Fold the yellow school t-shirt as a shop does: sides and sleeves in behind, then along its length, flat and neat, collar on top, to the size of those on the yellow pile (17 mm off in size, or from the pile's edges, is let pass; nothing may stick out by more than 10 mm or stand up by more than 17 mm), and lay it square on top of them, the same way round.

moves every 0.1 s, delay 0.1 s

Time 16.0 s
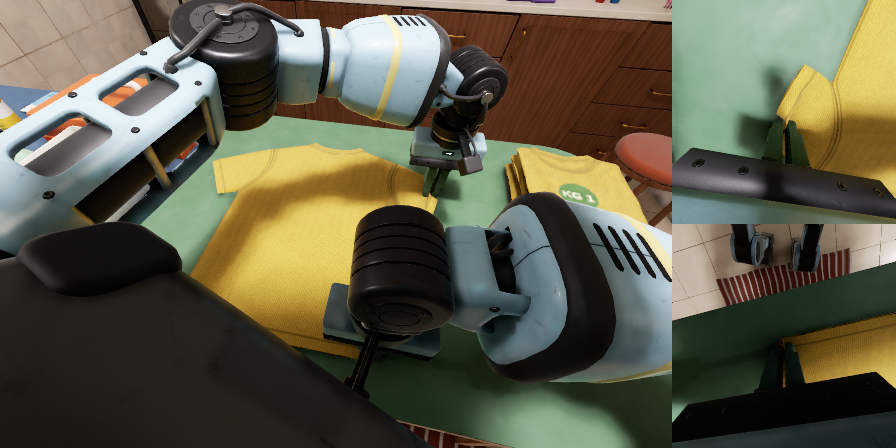C552 R510596276500600501402500522006e585545258 L546597347500600500402500521006e471529329 E532552

L498503501
L498503501500500500495
hold
hold
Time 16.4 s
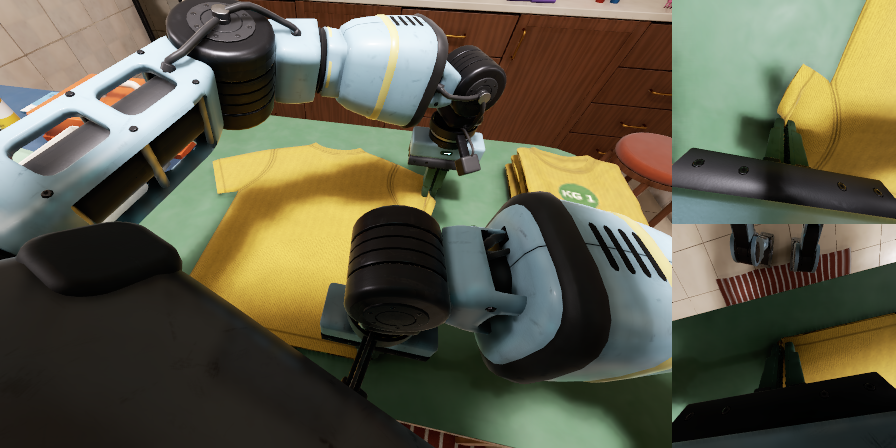C552 R510596276500600501402500522006e585545258 L545597347501600500402500521003e471529329 E532552

hold
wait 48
R500500500499500499500 L499495501499500499500
R499496500 L499488501499500498500e496490501
R499494501 L498484501499500497500e492489502
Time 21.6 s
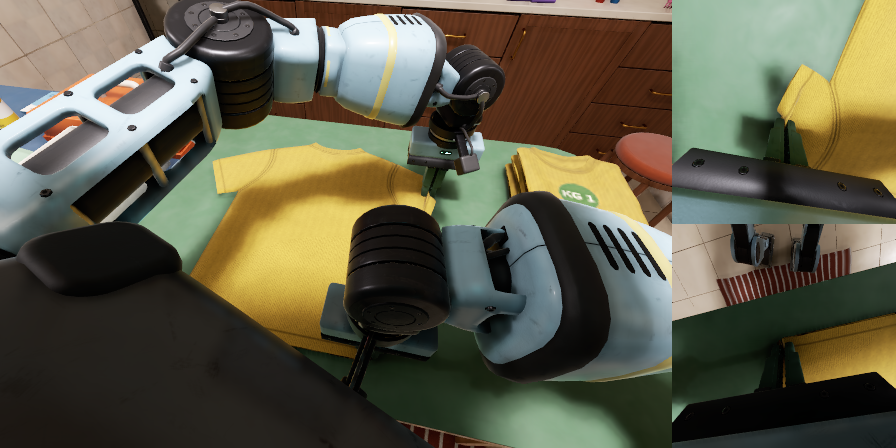C552 R510596276501600500402501521005e584544258 L545596347502600500402502521003e470527329 E532552

R499494500500500499500 L497483500499500497500
R499495500500500498500 L496483501499500496500
R498495501 L495483501499500496500
R498494501500500499500 L493483502499500496500
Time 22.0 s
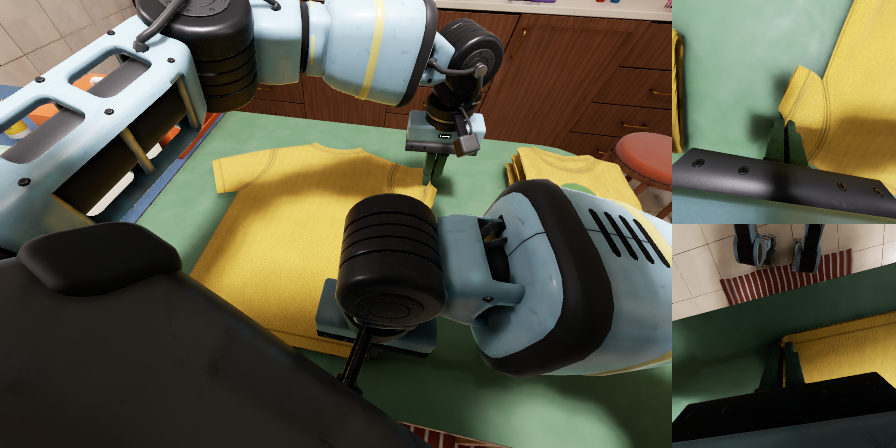C552 R509593276502600500402502521005e583542259 L543588348507600498403507521003e464524331 E532552

R498494500499500498500 L491482502499500496500
R497494501 L489483502499500495500
R495494501500500498500 L487483503499500495500
R495494501500500498500 L485484503499500495500
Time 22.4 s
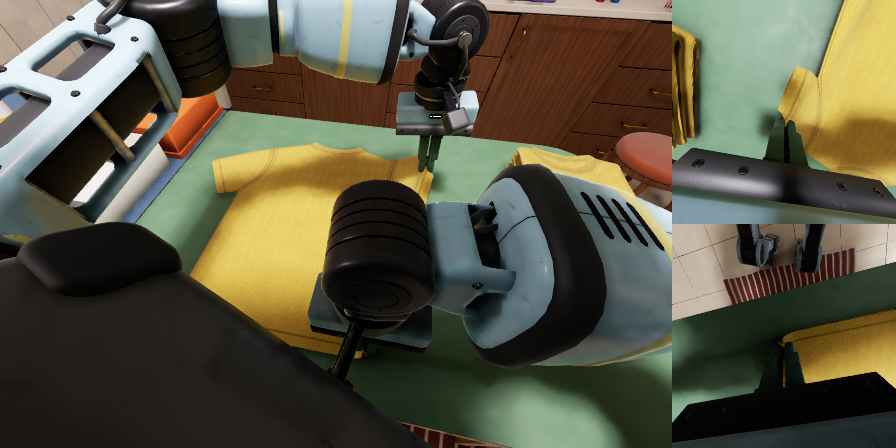C552 R508590276504600499402505521005e580540260 L539580349513599497403514521003e455521333 E532552

R495495501500500498500 L483484503499500495500
R494495501499500498500 L481486504498500495500
R493495502499500498500 L479487504498500495500
R493496502 L477490505499500495500e469497501
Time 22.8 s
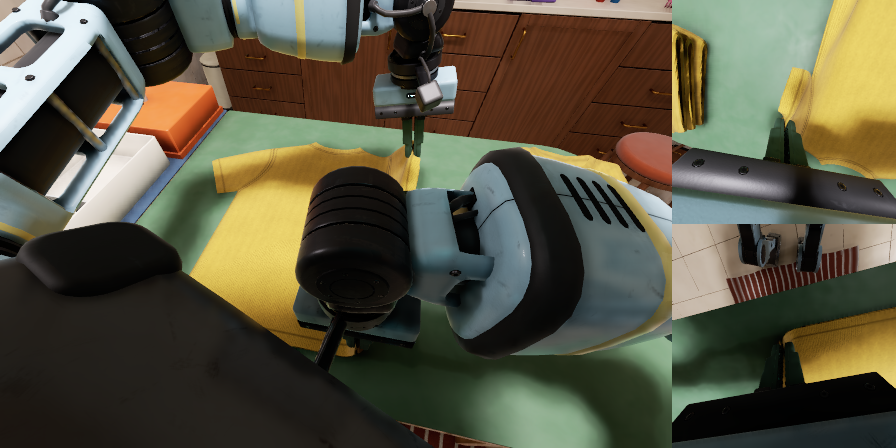C552 R505588277508600498403508521005e576538262 L531574350521598495405522521003e443520334 E532552

R493497501500500498500 L476491505499500495500
R492498501500500498500 L475493505499500495500
R492499502500500498500 L474496505499500495500
R492499502499500498500e488492504 L474499506498500495500
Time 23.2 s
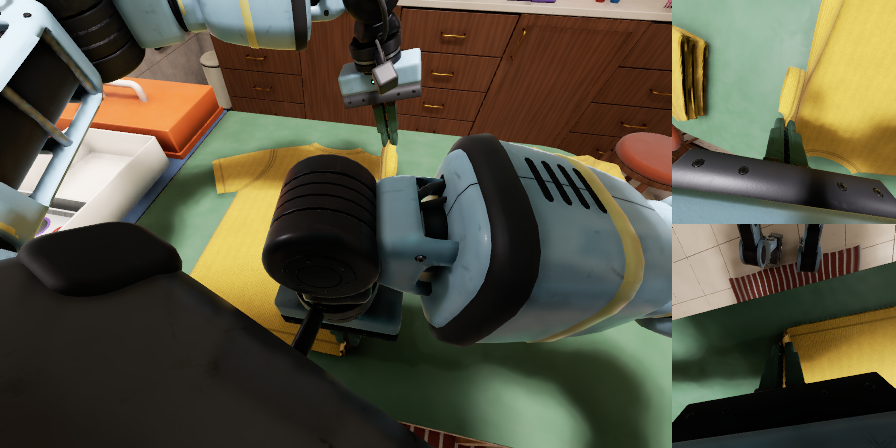C552 R502587278510599498403511521005e571537264 L520570353529596494407529520003e429520334 E532552

R492500502499500498500e490487503 L475501506498500494500
R492500502500499498500e488487503 L475504505499500494500
R493501501500500498500e491489502 L477505504499500495500
R496501501 L486504503
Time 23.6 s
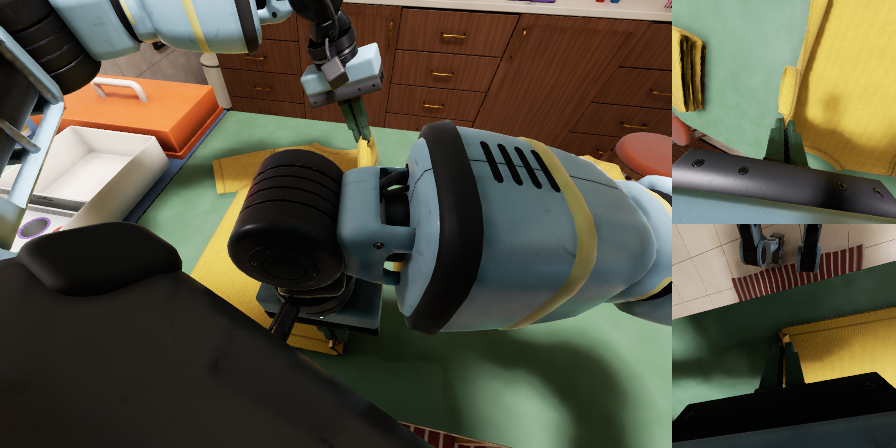C552 R498587278514599497403514521005e567532266 L509571355537593492409537520003e415524332 E532552

R499500501500500500500
L501501500
hold
hold
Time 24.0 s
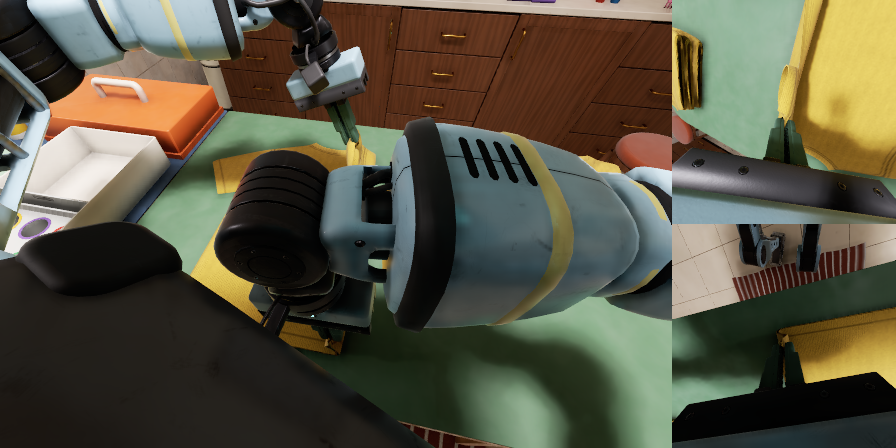C552 R498587279514599497403514521005e566531266 L507572355538592492410539520003e414525332 E532552

hold
hold
hold
hold
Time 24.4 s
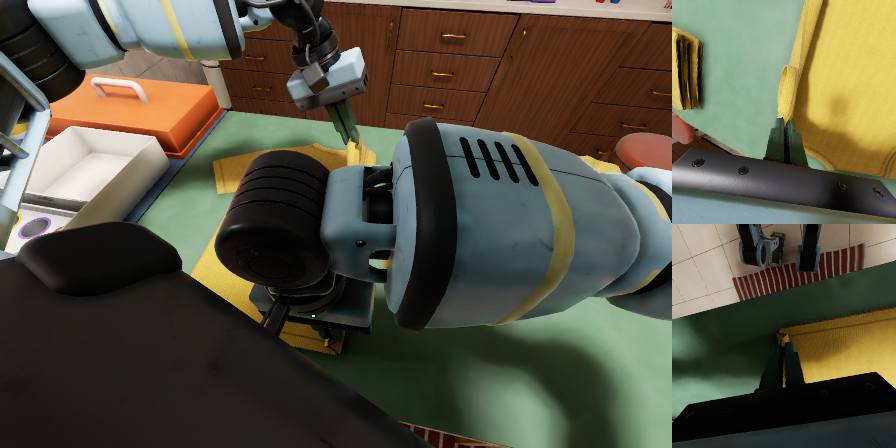C552 R498587279514599497403514521005e566531266 L507572355538592492410539519003e414525332 E532552

hold
hold
Re501503500
Re499512501
Re500519501
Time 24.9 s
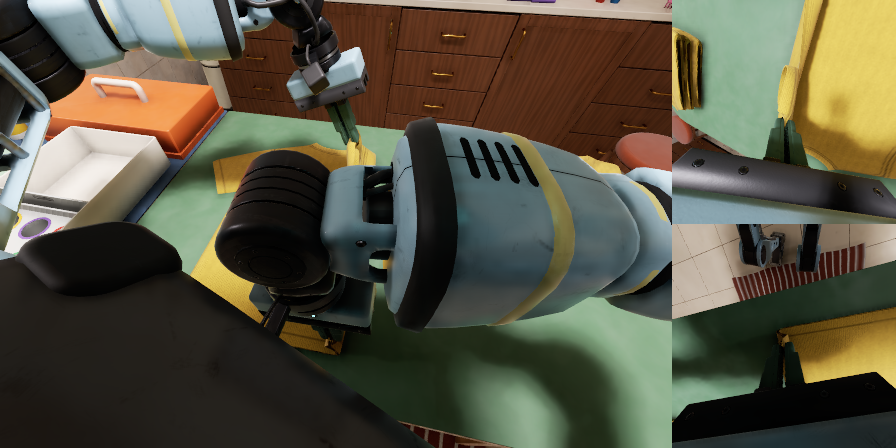C552 R498587279514599497403514521005e566534266 L507572355538592492410539519003e414525332 E532552

Re498519501 L499500500
R497501500 L492503502500500498500
R495503500e495498501 L484508504499500496500
R493503501e496492501 L480512504499500494500
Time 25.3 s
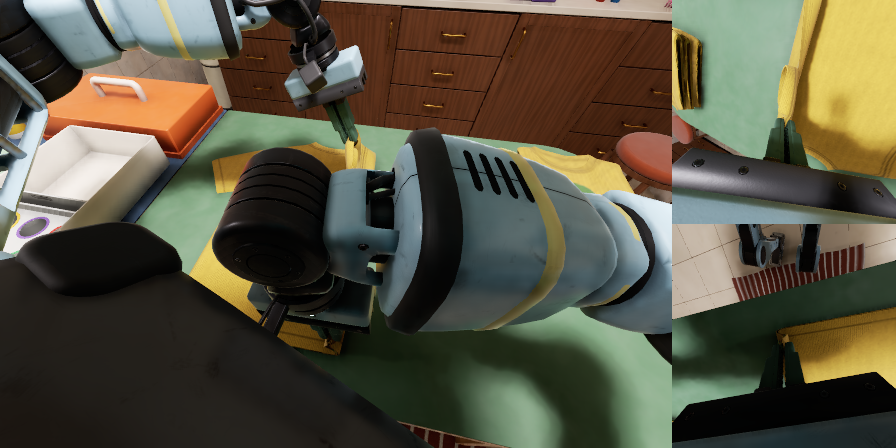C552 R497587279514599497403514521005e565538266 L505573356539592492410540519003e410526331 E532552

R494503502e496492501 L481513504499500494500
R495504501e496496501 L484515503499500495500
R496504501 L487515503499500496500
R496505501 L488516503499500496500
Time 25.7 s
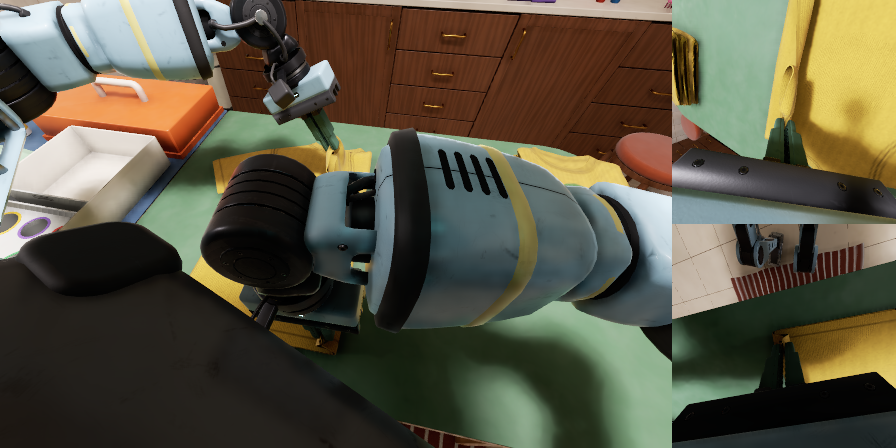C552 R495589279514599497403514521005e563536267 L497579358547588490414548519003e402531328 E532552

R497505501e497510501 L489516502499500495500
R497504500e499511500 L491516502499500496500
R498504500 L494515502499500496500
R499504500 L496514501499500496500
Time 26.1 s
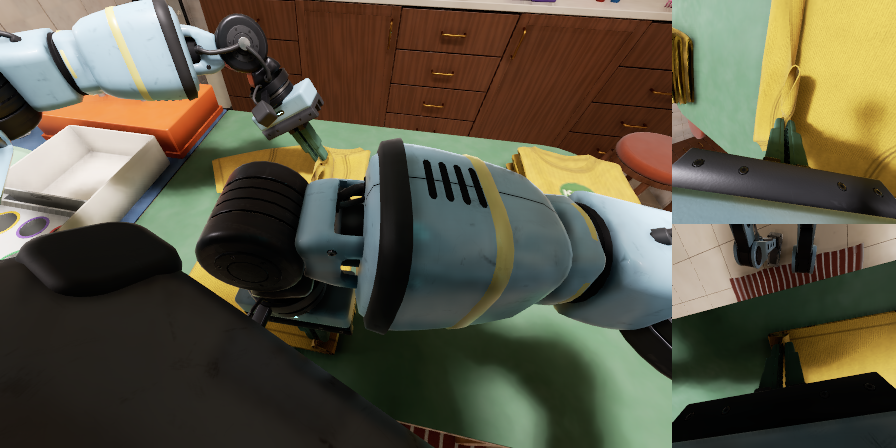C552 R493591280514599497403514521005e562539267 L493586359552585489417553518003e397535326 E532552

R499505500e500510500 L496516500499500497500
R499504500 L497514501500500497500
R499503500 L498512501500500497500
R500502500 L499507500
